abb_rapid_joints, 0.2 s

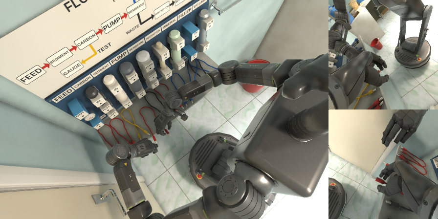R joints 49 7 -73 78 -114 56 165, 385 135 8, -15 4 -99, 22 98 1, 24, tips 15 27 124, 24 66 126, 6 66 126, -10 40 66, -22 39 59. L joints 37 55 -43 92 -81 91 90, 368 285 65, 0 0 -100, 42 91 0, 21, tips 15 -29 124, 24 -65 125, 6 -65 125, -10 -40 66, -21 -39 60. Torso joints 378. Base. Camera 151 279 972, 31 -23 -92, -79 -61 -11
T_ROB_R: MoveAbsJ [49.1,7.3,-72.6,78.2,-113.6,56.1,164.5], vmax, fine, tool0;
T_ROB_R: g_MoveTo 23.9;
T_ROB_R: Set_thumb [15.0,27.1,124.5];
T_ROB_R: Set_index [23.9,65.9,125.6];
T_ROB_R: Set_middle [5.8,66.2,125.7];
T_ROB_R: Set_ring [-10.2,40.0,65.6];
T_ROB_R: Set_little [-21.6,39.2,59.2];
T_ROB_L: MoveAbsJ [36.9,54.5,-42.9,91.7,-80.6,90.6,90.0], vmax, fine, tool0;
T_ROB_L: g_MoveTo 20.8;
T_ROB_L: Set_thumb [15.2,-29.0,124.1];
T_ROB_L: Set_index [23.9,-64.9,125.3];
T_ROB_L: Set_middle [6.2,-64.8,125.2];
T_ROB_L: Set_ring [-10.1,-40.1,66.3];
T_ROB_L: Set_little [-21.4,-39.0,59.9];
Set_torso [378.0];
Set_base [0.0,0.0,0.0];

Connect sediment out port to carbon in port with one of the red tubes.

T_ROB_R: MoveAbsJ [49.3,3.5,-67.7,64.5,-97.7,61.4,153.8], vmax, fine, tool0;
T_ROB_R: g_MoveTo 24.0;
T_ROB_R: Set_thumb [15.1,27.0,124.5];
T_ROB_R: Set_index [23.9,66.0,125.6];
T_ROB_R: Set_middle [5.8,66.3,125.7];
T_ROB_R: Set_ring [-9.9,40.2,65.5];
T_ROB_R: Set_little [-21.4,39.2,59.1];
T_ROB_L: g_MoveTo 20.6;
T_ROB_L: Set_thumb [15.3,-29.3,124.3];
T_ROB_L: Set_index [23.2,-65.2,125.8];
T_ROB_L: Set_middle [6.2,-64.9,125.3];
T_ROB_L: Set_ring [-10.2,-40.2,66.6];
T_ROB_L: Set_little [-21.1,-39.0,60.0];
Set_base [0.1,0.0,0.0];
